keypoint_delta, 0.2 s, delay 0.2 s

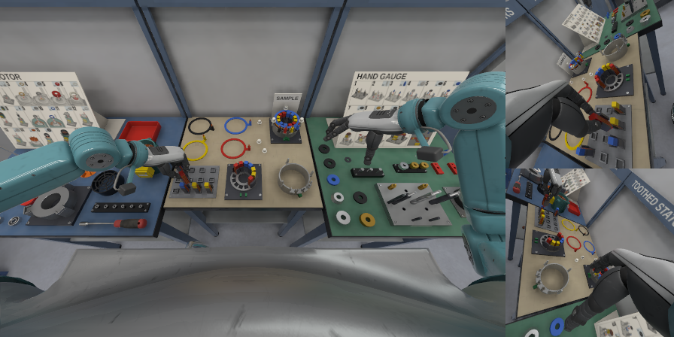R 253 360 279, 0 100 0, -71 0 71, 96, tips 15 -12 123, 21 106 124, 4 106 125. L -224 463 261, 0 100 0, -75 -1 -66, 2, tips 15 -34 125, 17 -57 126, 7 -44 64. Base. Camera 613, 0 86 51, 100 0 0

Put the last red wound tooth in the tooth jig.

R500500500t500500500i500500500m500500500 L569499500500501513502501487t501487496i502513495m500500500
